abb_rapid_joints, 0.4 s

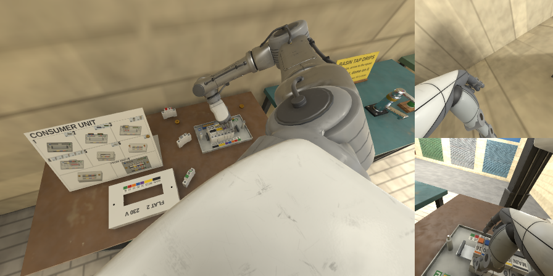R joints 49 69 -83 98 102 -88 -109, 387 -472 88, -18 -33 -93, -88 47 0, 41, tips 12 10 134, 17 89 136, 7 46 75, -11 44 67. L joints -25 54 74 123 -95 52 -87, 379 538 671, 84 -53 7, -54 -84 7, 104, tips 9 10 133, 25 -112 135, 6 -113 135, -11 -113 131. Torso joints 934. Base. Head -43 58. Camera 102 -47 758, 38 -36 -85, -69 -73 0
T_ROB_R: MoveAbsJ [48.6,69.0,-83.1,98.3,102.2,-88.4,-109.1], vmax, fine, tool0;
T_ROB_R: g_MoveTo 41.5;
T_ROB_R: Set_thumb [12.0,10.2,133.8];
T_ROB_R: Set_index [17.3,89.4,135.6];
T_ROB_R: Set_middle [7.2,46.4,74.7];
T_ROB_R: Set_ring [-10.7,43.7,66.9];
T_ROB_L: MoveAbsJ [-24.8,53.6,74.1,123.3,-94.7,52.3,-87.2], vmax, fine, tool0;
T_ROB_L: g_MoveTo 103.7;
T_ROB_L: Set_thumb [8.8,9.9,133.1];
T_ROB_L: Set_index [24.9,-112.5,134.8];
T_ROB_L: Set_middle [6.5,-112.5,135.3];
T_ROB_L: Set_ring [-11.4,-113.2,131.3];
Set_torso [934.2];
Set_base [0.0,0.0,0.0];
Set_head [-43.3,58.3];

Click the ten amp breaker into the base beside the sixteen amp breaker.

T_ROB_R: MoveAbsJ [50.0,68.9,-76.6,92.4,112.2,-86.4,-106.5], vmax, fine, tool0;
T_ROB_R: g_MoveTo 51.6;
T_ROB_R: Set_thumb [11.4,4.6,133.8];
T_ROB_R: Set_index [16.3,97.4,135.6];
T_ROB_R: Set_middle [6.2,47.2,78.9];
T_ROB_R: Set_ring [-10.7,43.7,70.1];
